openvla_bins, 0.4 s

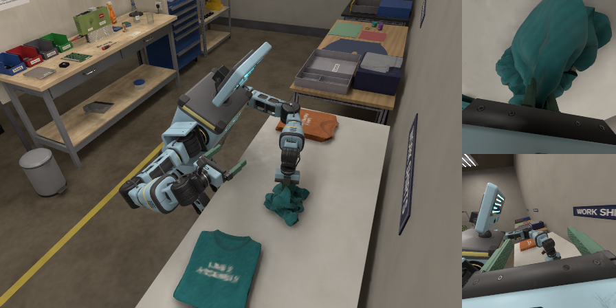R -2 5 1100, 69 -55 48, 72 42 -56, 110. L 260 189 1517, -1 88 47, 98 10 -16, 12. Base. Camera 2013, -3 -77 -64

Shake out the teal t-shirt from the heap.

128 128 128 128 128 128 255 128 72 93 95 121 128 14 128 128 128
